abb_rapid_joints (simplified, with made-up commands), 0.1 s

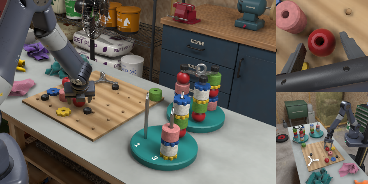R joints -23 41 104 72 29 -114, 450 283 41, 16 58 -80, 97 -26 0, 67. Torso joints 521. Base. Camera 49 -909 719, 43 78 -45, 88 -47 4
MoveAbsJ [-23.4,40.8,103.9,71.5,29.5,-114.2], v10, fine, tool0;
g_MoveTo 67.2;
Set_torso [521.4];
Set_base [0.0,0.0,0.0];

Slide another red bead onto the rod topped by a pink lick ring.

MoveAbsJ [-23.8,41.5,103.5,72.5,29.1,-114.9], v50, fine, tool0;
Set_base [-0.1,0.1,0.0];
